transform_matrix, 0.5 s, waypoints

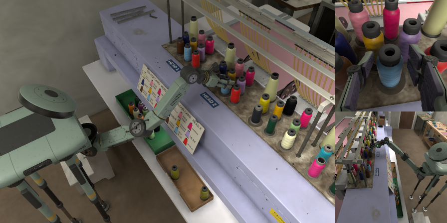R 956 -259 548, 85 -12 -52, -13 -99 0, 57. Base. Camera 184 -1057 1561, 31 59 -75, 85 -53 -7
matrix: 0.511 -0.133 0.849 0.956 -0.067 -0.991 -0.115 -0.259 0.857 0.002 -0.515 0.548; gripper: 0.057
base: 0.000 0.000 0.000

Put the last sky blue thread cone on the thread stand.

matrix: 0.453 -0.081 0.888 0.884 -0.035 -0.997 -0.073 -0.249 0.891 0.001 -0.454 0.594; gripper: 0.080
